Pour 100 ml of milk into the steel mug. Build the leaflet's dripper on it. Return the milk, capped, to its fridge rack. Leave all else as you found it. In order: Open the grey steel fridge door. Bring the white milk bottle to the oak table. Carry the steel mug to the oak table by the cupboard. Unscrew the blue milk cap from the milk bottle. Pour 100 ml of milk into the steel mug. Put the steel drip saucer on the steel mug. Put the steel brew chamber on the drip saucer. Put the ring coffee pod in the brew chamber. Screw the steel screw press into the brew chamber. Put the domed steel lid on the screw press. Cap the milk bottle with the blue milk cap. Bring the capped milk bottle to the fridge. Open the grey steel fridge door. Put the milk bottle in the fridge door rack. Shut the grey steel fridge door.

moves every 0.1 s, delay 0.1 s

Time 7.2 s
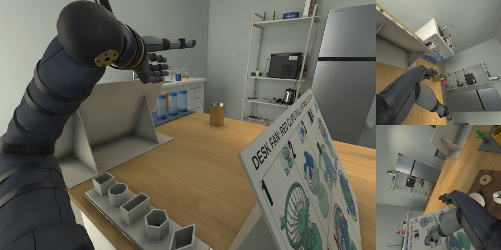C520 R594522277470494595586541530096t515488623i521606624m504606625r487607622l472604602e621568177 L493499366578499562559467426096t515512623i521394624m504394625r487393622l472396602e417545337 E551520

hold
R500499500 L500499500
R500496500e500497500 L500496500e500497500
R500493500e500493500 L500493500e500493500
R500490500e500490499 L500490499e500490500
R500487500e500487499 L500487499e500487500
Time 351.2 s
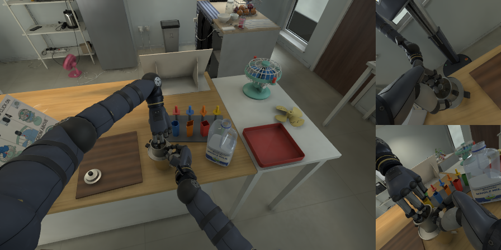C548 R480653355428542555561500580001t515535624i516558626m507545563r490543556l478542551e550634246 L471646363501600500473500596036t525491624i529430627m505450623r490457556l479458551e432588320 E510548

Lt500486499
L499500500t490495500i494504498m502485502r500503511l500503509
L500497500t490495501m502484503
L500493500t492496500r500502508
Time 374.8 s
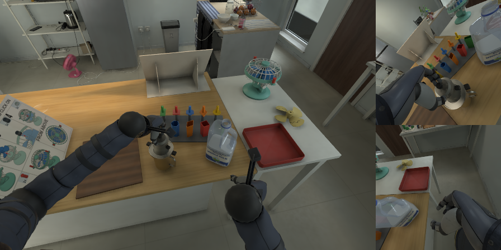C548 R542640319476573564594534496018t515524624i515570626m506544574r490540566l479539559e564636229 L471641361498600504478504402036t515477624i524425625m506427625r490459562l479461556e405613287 E510548

Li500499500r500500502
L500497500i500500501m500499501r500500502l500500502
L500491500499500501500i500501501m500500501r500500502
L500479501i500504500m500502500r500500502l501500502
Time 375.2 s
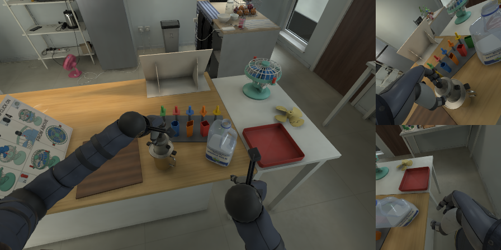C548 R542640319476573564594534496018t515524624i515570626m506544574r490540566l479539559e564636228 L471640361498600504478504402037t515477625i524424626m506426626r490459564l478461558e405613287 E510548

L501469500i500505499m500503499
L500475500
L500489500
Lm500501500
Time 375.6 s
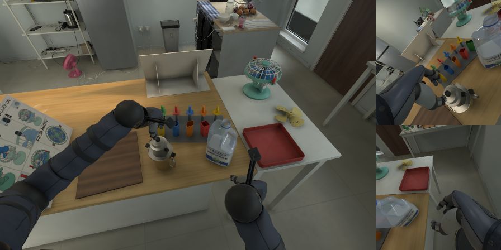C548 R542640319476573564594534496018t515524624i515570626m506544574r490540566l479539559e564636228 L471630361497600504478503402033t515477625i524429625m506429625r490459566l479461560e405610291 E510548

hold
L500500500
L499498494t500506500i500494500m500494500
L496493476t500514500i500485500m500485500
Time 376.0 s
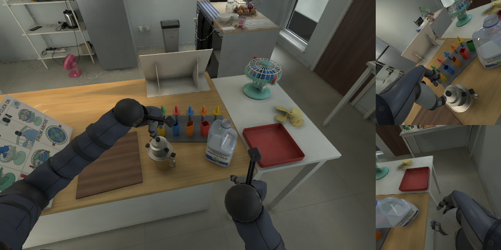C548 R542640319476573564594534496018t515524624i515570626m506544574r490540566l479539559e564636228 L471630361497600504478503402033t515477625i524429625m506429625r490459566l479461560e405610290 E510548

L492491459501500500500t500513500
L488495452503500499500i500492500
L485504453504500499500
L482516457507500499500
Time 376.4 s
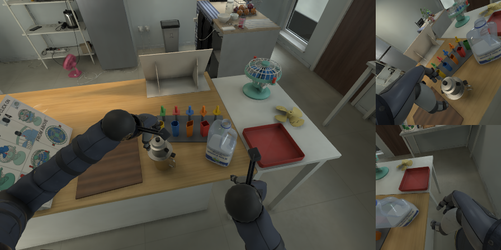C548 R542640319476573564594535496018t515524624i515570626m506544574r490540566l479539559e564636228 L467628344498600507478506403061t515491625i524415625m506415625r490459566l479461560e395610279 E510548

L480525461510499498500
L479529462511500498500e463479442
L482525467510500498500e470477452
L491514480
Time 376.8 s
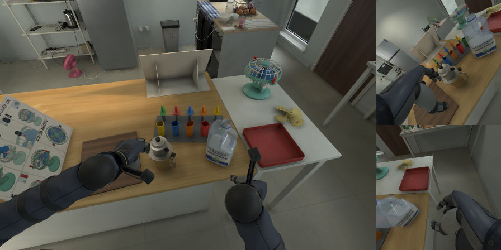C548 R542640319476573564594535496018t515524624i515570626m506544574r490540566l479539559e564636228 L459638328500598521479521404061t515491625i524415625m506415625r490459566l479461560e380603255 E510548

L498505494
hold
hold
L500500500500501500500
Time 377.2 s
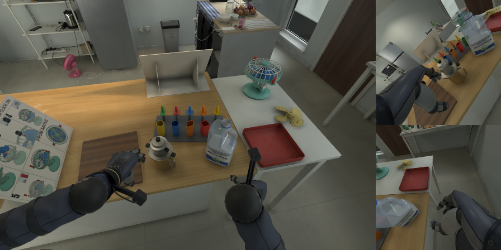C548 R542640319476573564594535496018t515524624i515570626m506544574r490540566l479539559e564636228 L457640325501597524479524405061t515491625i524415625m506415625r490459566l479461560e379602253 E510548

hold
L500500498
L504502498500501500500e504506496
L510505497500503499500e509513490
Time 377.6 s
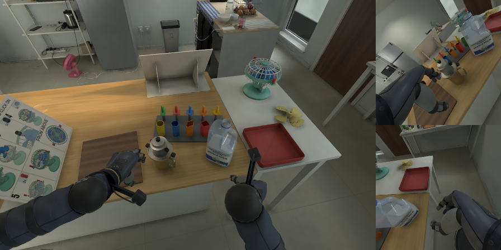C548 R542640319476573564594534496018t515524624i515570626m506544574r490540566l479539559e564636229 L458640325502597524478524405061t515491625i524415625m506415625r490459566l479461560e380602253 E510548

L515506495500505498500e514519484
L518507493501506497500e518523478
L521508491501507497500e523525472
L521509490502507497500e529526466
